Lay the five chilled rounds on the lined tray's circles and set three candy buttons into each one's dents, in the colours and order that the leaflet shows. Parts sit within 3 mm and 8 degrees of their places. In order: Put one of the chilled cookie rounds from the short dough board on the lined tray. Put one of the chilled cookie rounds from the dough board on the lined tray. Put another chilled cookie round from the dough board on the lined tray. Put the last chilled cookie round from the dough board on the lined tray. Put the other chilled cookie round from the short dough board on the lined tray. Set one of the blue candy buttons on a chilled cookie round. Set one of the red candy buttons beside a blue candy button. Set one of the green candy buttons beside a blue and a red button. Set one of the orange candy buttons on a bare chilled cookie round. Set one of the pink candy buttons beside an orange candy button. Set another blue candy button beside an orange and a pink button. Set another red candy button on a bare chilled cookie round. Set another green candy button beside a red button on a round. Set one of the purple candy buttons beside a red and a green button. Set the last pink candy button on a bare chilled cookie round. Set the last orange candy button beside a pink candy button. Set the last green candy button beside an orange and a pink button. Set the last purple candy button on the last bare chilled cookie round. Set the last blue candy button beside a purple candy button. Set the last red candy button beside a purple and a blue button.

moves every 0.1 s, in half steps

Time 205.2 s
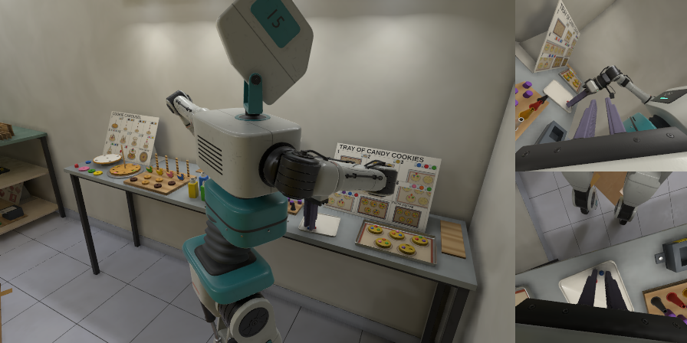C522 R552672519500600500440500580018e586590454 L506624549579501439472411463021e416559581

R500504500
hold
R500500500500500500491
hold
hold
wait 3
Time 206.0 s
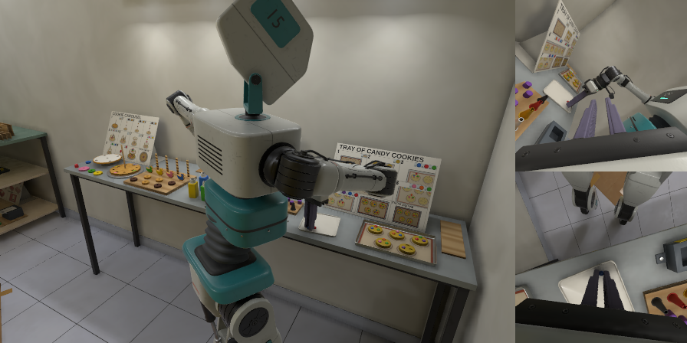C522 R552672519500600500440500580011e586591454 L506624549579501439472411463021e416559581

R500490500e501488504
R502480499500502500500
R513466495500506500500
R530458489500512500500
R552460480500516500500
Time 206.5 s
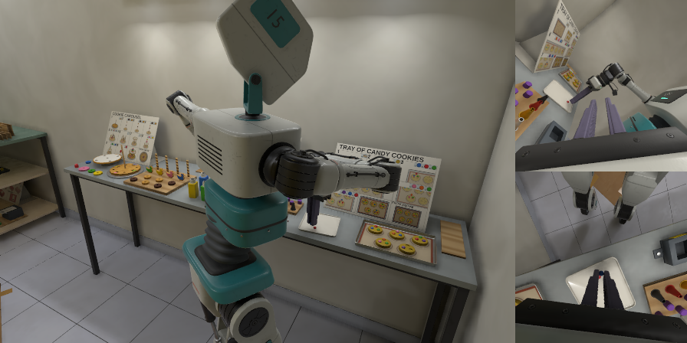C522 R555665518500600500444500583011e589586452 L506624549579501439472411463021e416559581

R571468473498520501500
R584480469498520501500
R592488466500520500500
R597494464500520500500e522484445
R597498464500520500500
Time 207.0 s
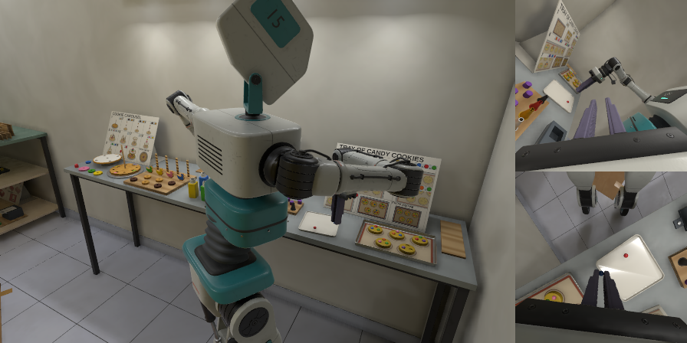C522 R578660510500600500460500592011e596582437 L506624549579501439472411463021e416559581

R596500464500520500500
R596500464499520498500
R596500464499520498500
R596502464500520500500
R595502462500522500500
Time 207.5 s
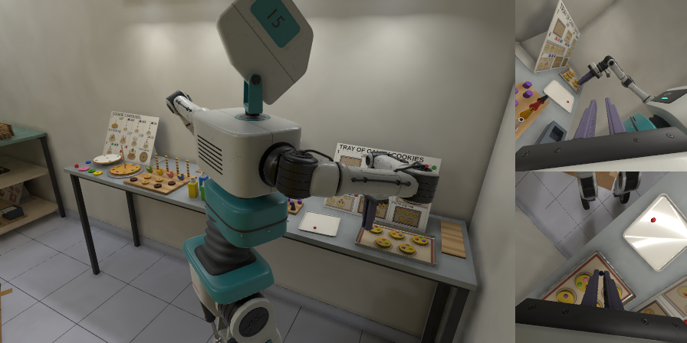C522 R605660500500600500478500598011e598582426 L506624549579501439472411463021e416559581

R595500462499522498500
R596502464499520498500e502494489
R596504464499520498500e501496497
R584506469500520500500e501500502
R567510475500518500500e499504509
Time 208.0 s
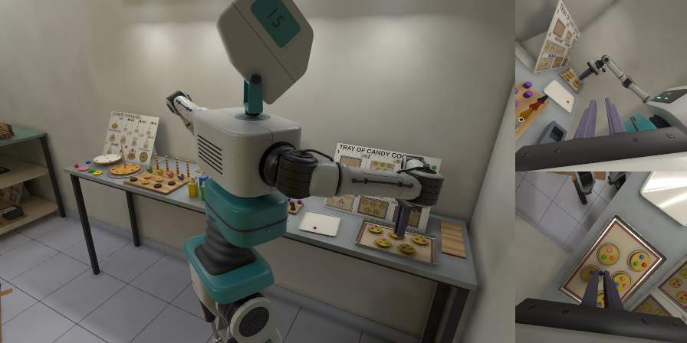C522 R630661490499600500498500600011e599581423 L506624549579501439472411463021e416559581

R548508484499514498500e496506508
R527506492501508497500e500502504
R511506496499504498500
R506500498499502498500
R500500500
